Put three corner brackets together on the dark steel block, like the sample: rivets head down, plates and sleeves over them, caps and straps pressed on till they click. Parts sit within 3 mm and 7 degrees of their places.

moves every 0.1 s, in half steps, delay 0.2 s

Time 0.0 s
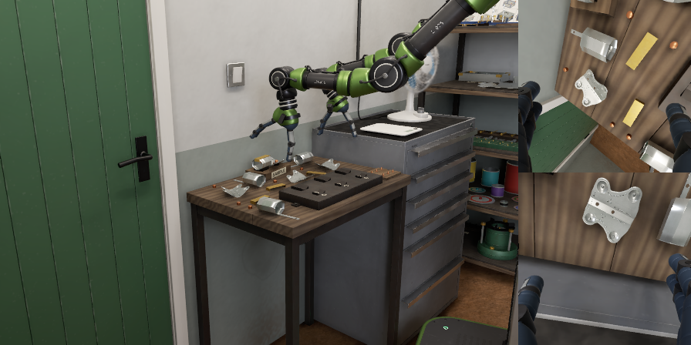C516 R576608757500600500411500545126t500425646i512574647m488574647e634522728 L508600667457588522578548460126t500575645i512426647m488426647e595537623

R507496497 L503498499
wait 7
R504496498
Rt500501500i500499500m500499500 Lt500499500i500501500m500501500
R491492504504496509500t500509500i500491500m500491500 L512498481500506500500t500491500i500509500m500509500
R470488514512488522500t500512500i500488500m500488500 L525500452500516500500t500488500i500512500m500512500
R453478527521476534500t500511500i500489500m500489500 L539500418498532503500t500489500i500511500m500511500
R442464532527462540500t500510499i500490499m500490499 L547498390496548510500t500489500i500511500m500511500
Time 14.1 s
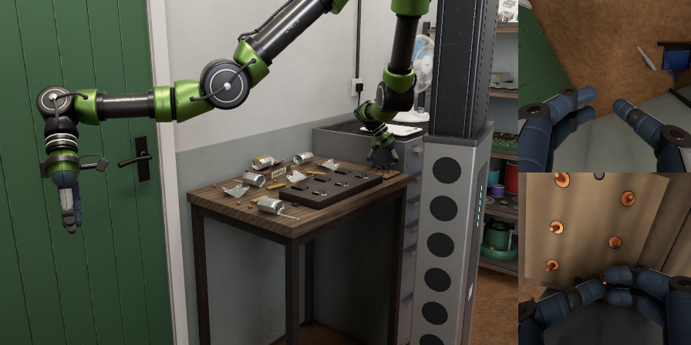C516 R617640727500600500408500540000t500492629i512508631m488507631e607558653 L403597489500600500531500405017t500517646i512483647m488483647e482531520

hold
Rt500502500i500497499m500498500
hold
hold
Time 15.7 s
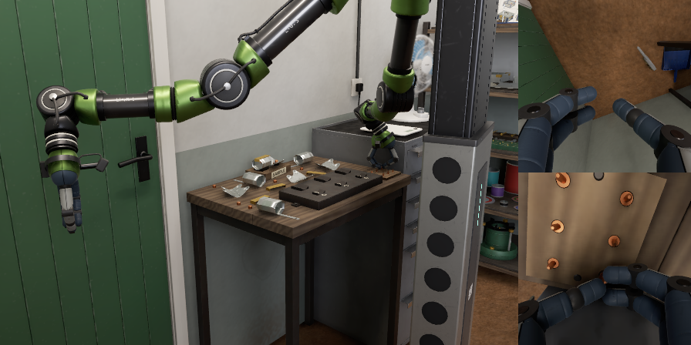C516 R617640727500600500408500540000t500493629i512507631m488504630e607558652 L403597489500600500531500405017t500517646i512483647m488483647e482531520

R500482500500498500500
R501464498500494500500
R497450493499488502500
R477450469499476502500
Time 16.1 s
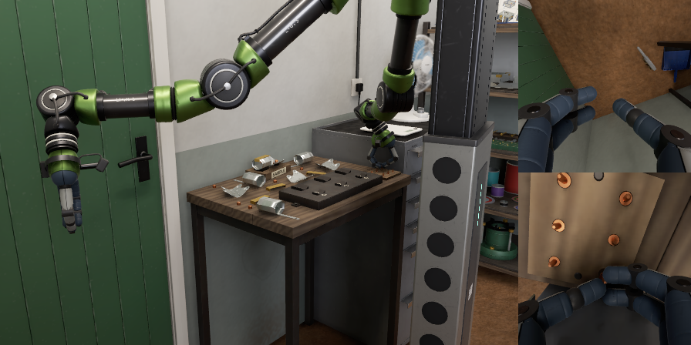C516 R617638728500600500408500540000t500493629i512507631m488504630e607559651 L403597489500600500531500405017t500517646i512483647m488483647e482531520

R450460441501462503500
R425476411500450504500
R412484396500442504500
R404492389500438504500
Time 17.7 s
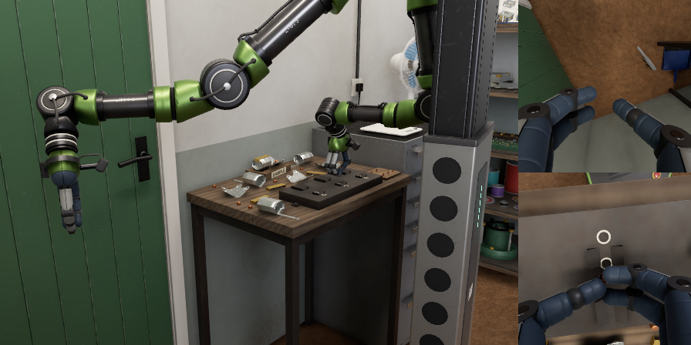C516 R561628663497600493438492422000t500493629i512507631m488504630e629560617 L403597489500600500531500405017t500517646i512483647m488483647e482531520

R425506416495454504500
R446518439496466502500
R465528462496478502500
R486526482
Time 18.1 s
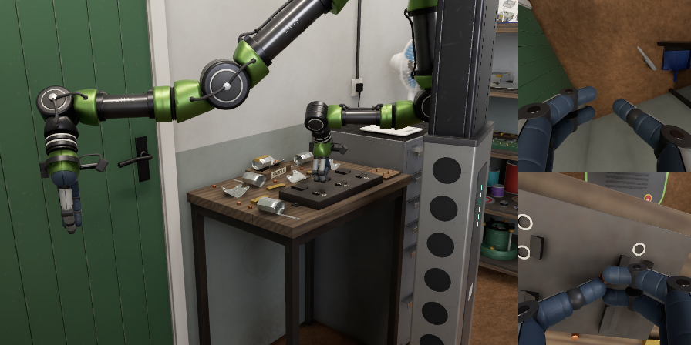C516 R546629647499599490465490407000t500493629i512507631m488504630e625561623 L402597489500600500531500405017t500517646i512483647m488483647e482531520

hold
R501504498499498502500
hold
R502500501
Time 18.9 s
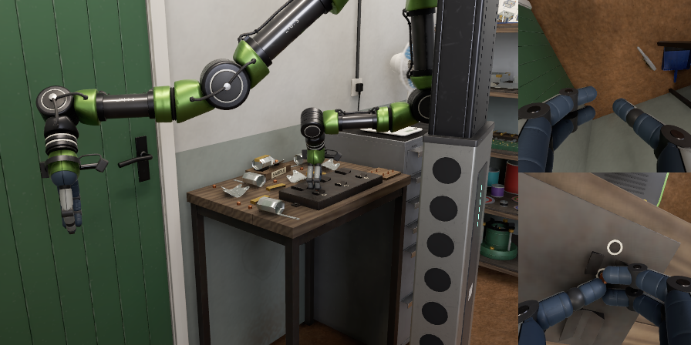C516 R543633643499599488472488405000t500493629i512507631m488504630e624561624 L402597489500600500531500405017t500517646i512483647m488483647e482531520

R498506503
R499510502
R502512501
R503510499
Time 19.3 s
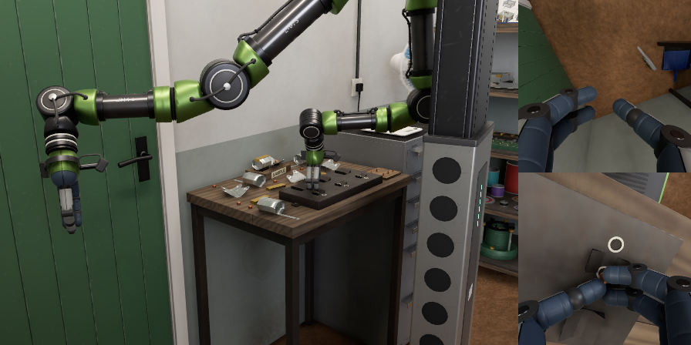C516 R542634644499599488472488405000t500493629i512507631m488504630e623561624 L402597489500600500531500405017t500517646i512483647m488483647e482531520

hold
hold
hold
Rt500501500i500498500
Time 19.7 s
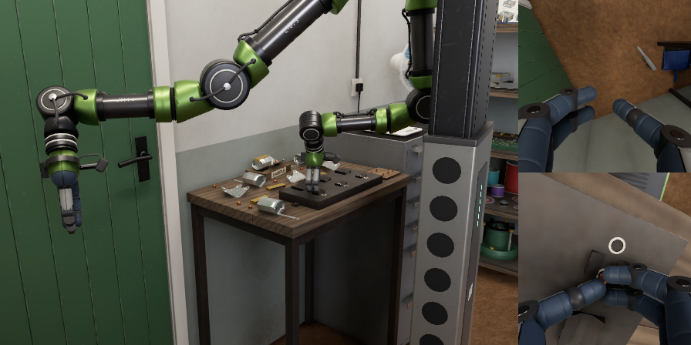C516 R542635644499599488472488405000t500493629i512507631m488504630e623561624 L402597489500600500531500405017t500517646i512483647m488483647e482531520

Rt500499500i500499500
Rt500498500i500502500m500502500
Rt500497500i500503500m500503500
Rt500496500i500504499m500505500
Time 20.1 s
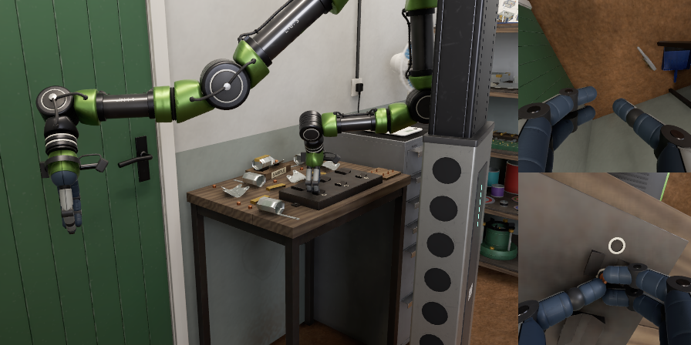C516 R542635644499599488472488405000t500492629i512508632m488505630e623561624 L402597489500600500531500405017t500517646i512483647m488483647e482531520

Rt500493500i500507499m500509500
Rt500492500i500505499
Rt500493501
Rt500494501
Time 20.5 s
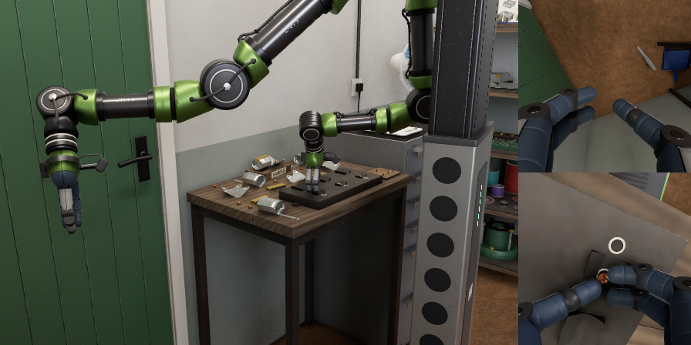C516 R542635644499599488472488405010t500486628i512514631m488512630e623561624 L402597489500600500531500405017t500517646i512483647m488483647e482531520

hold
R503500502
R503498502t500498501
R503494502t500499502
R502488501
R503484499t500501501
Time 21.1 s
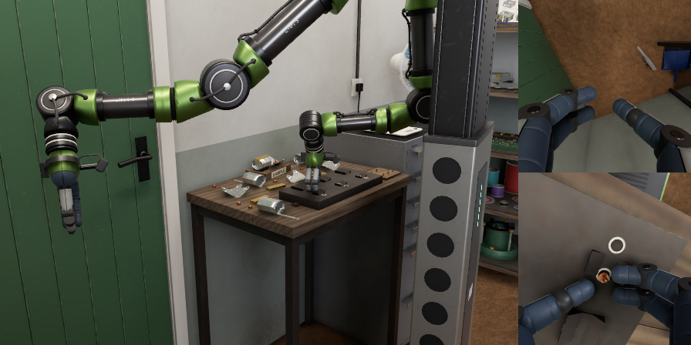C516 R542635644499599488472488405016t500481629i512515630m488514630e623561624 L402597489500600500531500405017t500517646i512483647m488483647e482531520

R503480499t500503499
R503482499t500503499
hold
hold
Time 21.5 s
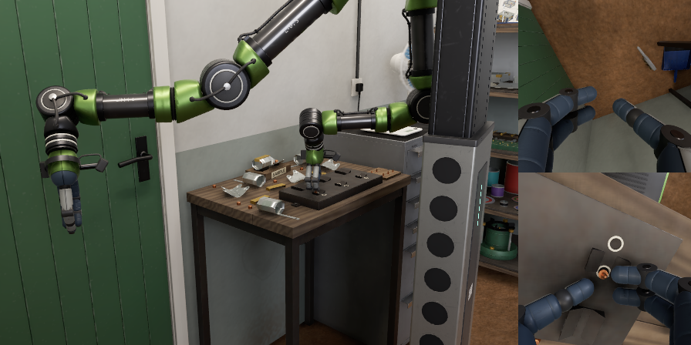C516 R542632644499599488472488405015t500482630i512515630m488514630e623561624 L402597489500600500531500405017t500517646i512483647m488483647e482531520

Rt500501500
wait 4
R503500502
hold
hold
hold
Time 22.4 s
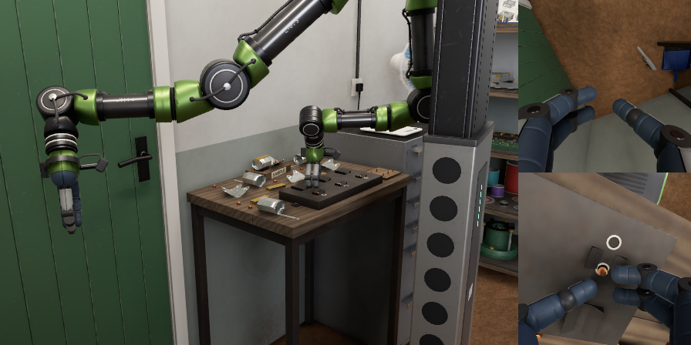C516 R542631644499599488472488405013t500484629i512515630m488514630e623561624 L402597489500600500531500405017t500517646i512483647m488483647e482531520

R502500508504510498500
R499500516508520498500
R496500521511528497500
R496500521514530497500
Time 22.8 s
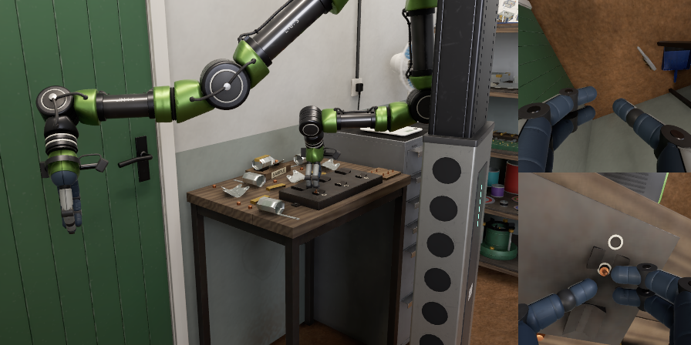C516 R542631645499600490467490406013t500484629i512515630m488514630e622561624 L403597489500600500531500405017t500517646i512483647m488483647e482531520

R495500523514530497500
R496502521512526496500
R498510515508518498500
R500518507
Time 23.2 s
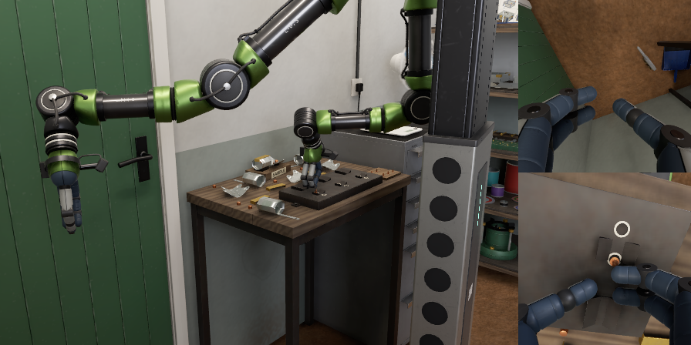C516 R541632649500600498451498413013t500484629i512515630m488514630e618562625 L402597489500600500531500405017t500517646i512483647m488483647e482531520

R503518502
R504514500
R506508499
R507504497
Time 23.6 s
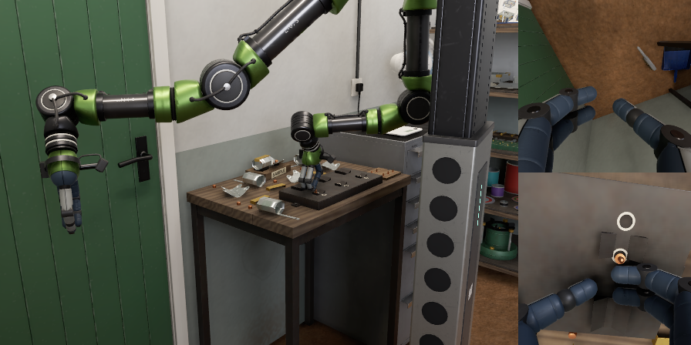C516 R541634650500600500448500415013t500484629i512515630m488514630e616562625 L402597489500600500531500405017t500517646i512483647m488483647e482531520

R508500495
R510500495
hold
R506498499
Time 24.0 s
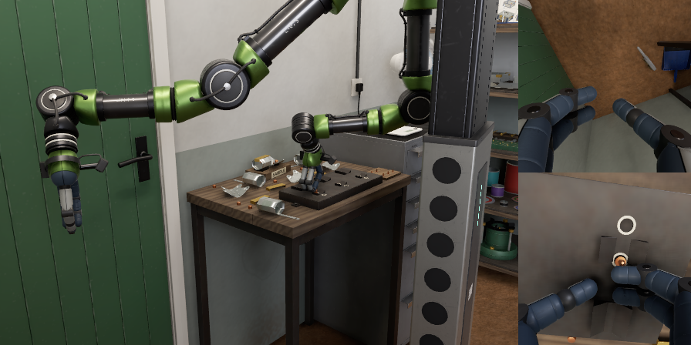C516 R542635649500600500448500415013t500484629i512515630m488514630e617562625 L402597489500600500531500405017t500517646i512483647m488483647e482531520

R502492501
R501486503i500500501
R498482503
R499480502
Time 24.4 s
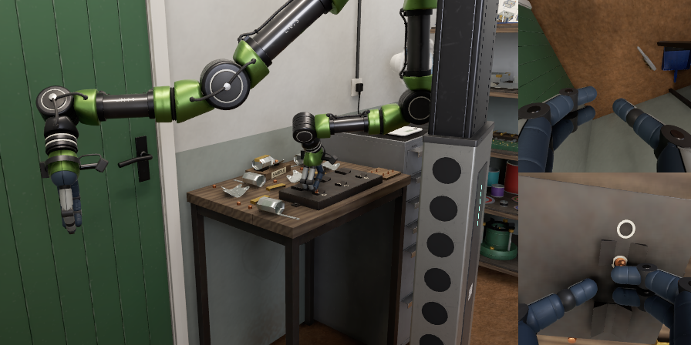C516 R542634649500600500448500415013t500484629i512515630m488514630e617562625 L402597489500600500531500405017t500517646i512483647m488483647e482531520

R504484482
R512490462
R513496463
hold
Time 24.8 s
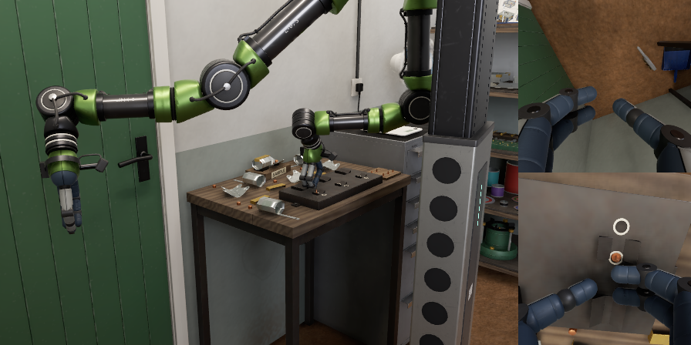C516 R542631647500600500448500415013t500484629i512515631m488514630e618562625 L402597489500600500531500405017t500517646i512483647m488483647e482531520

R504498493
hold
hold
R520488517500510500500
R543478536500520500500
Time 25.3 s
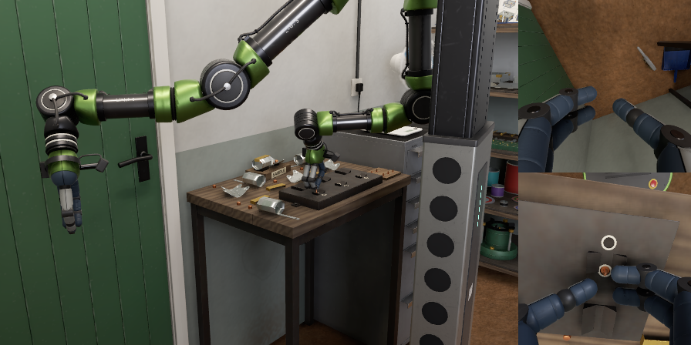C516 R543631644500600500448500415013t500484629i512515631m488514630e619562625 L402597489500600500531500405017t500517646i512483647m488483647e482531520

R574480562500534500500
R596488581500544500500
R613494596500552500500
R618498601500556500500
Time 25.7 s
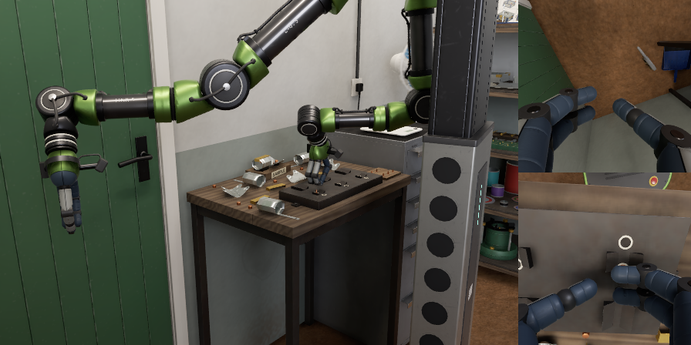C516 R551628651500600499437500422013t500484629i512515631m488514630e625561622 L402597489500600500531500405017t500517646i512483647m488483647e482531520

R622500606501558498500
R622500606503560499500
R622500606503560499500
R625500606503560499500
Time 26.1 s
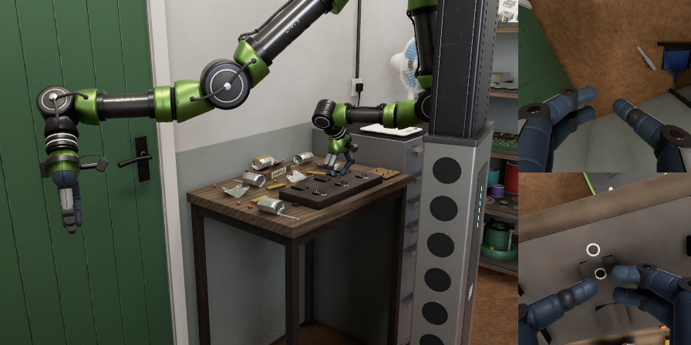C516 R570628668500600498415499447013t500484629i512515631m488514630e627560613 L403597489500600500531500405017t500517646i512483647m488483647e482531520

R624500607501560498500
R626500608502560497500
R626502608502558497500
R626502608502558497500
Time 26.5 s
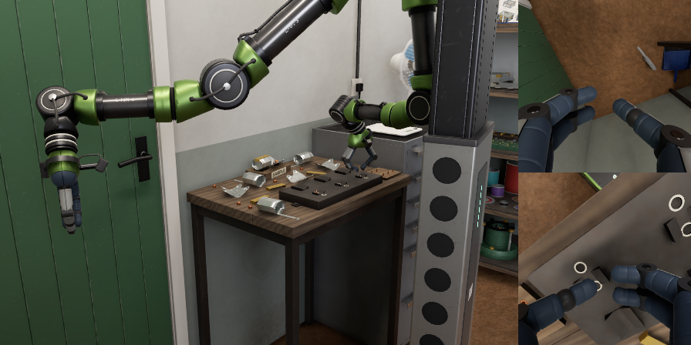C516 R591628686499600499402499480013t500484629i512515631m488514630e617561611 L402597489500600500531500405017t500517646i512483647m488483647e482531520

R622502606501558498500
R617504603501556498500
R606506594501550498500
R593512581499542497500
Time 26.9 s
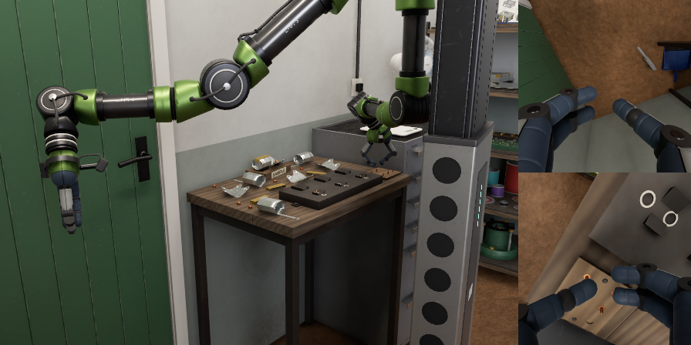C516 R611628705499600499401499514013t500484629i512515631m488514630e609562626 L402597489500600500531500405017t500517646i512483647m488483647e482531520

R567528555499532497500
R539540531501522498500
R516534512501512498500
hold
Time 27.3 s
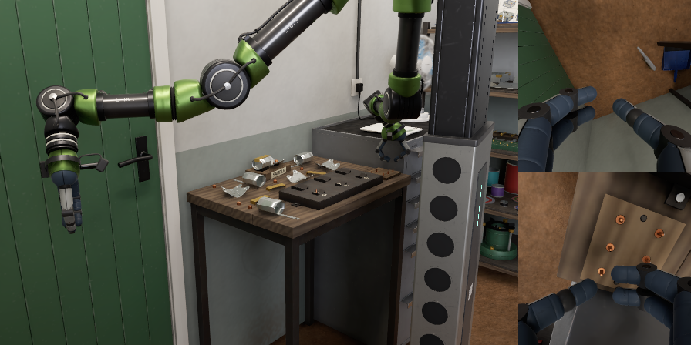C516 R625632717499600499407500538013t500484629i512515631m488514630e609561640 L403597489500600500531500405017t500517646i512483647m488483647e482531520

hold
hold
hold
hold
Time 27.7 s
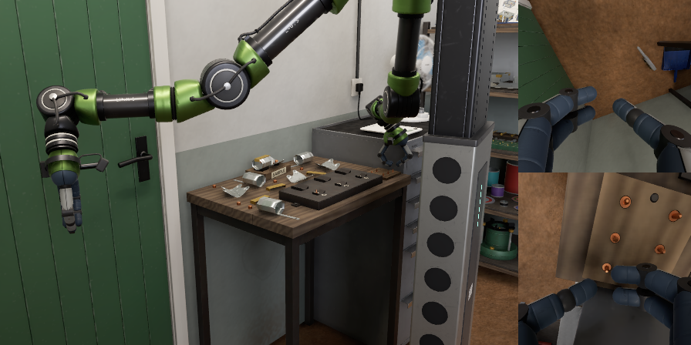C516 R626635718500600499409500541013t500484629i512515631m488514630e609561642 L403597489500600500531500405017t500517646i512483647m488483647e482531520

R501512503
R500522504502498501500
R500528504
R501524503
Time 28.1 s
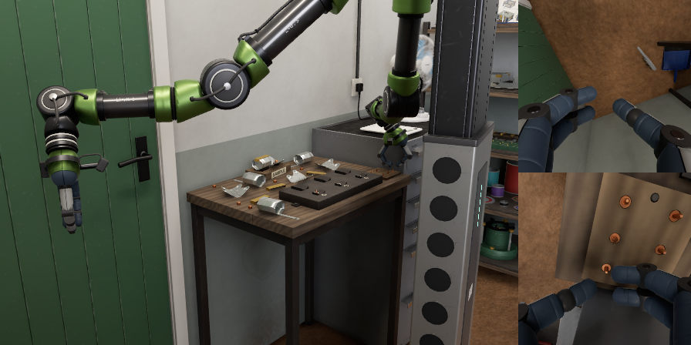C516 R626636719500600500409500541013t500484629i512515631m488514630e609561642 L403597489500600500531500405017t500517646i512483647m488483647e482531520

R502520501
R502514501
hold
hold
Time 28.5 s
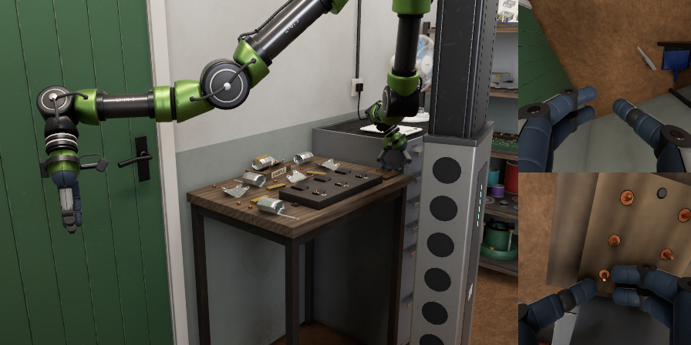C516 R626640719500600500408500540013t500485629i512515631m488514630e609561643 L403597489500600500531500405017t500517646i512483647m488483647e482531520

hold
R501504498t500504501i500494500m500496501
hold
Rt500504500m500495500
Rt500505500i500494499m500494499
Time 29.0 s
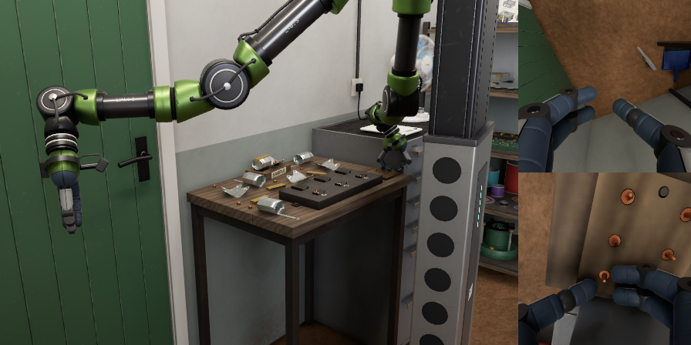C516 R626640719500600500408500540009t500486629i512512631m488513631e609561643 L403597489500600500531500405017t500517646i512483647m488483647e482531520

Rt500505500i500494499m500494499
Ri500498500m500495500
Rt500500501m500499500
Rt500500499i500498498
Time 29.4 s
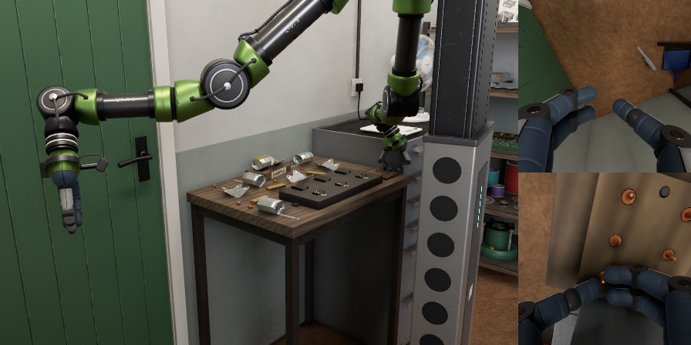C516 R626640719500600500408500540000t500491629i512507631m488507630e609561643 L403597489500600500531500405017t500517646i512483647m488483647e482531520

Rm500501499
Rt500502499i500497498m500499499
Rt500502500i500497499
hold
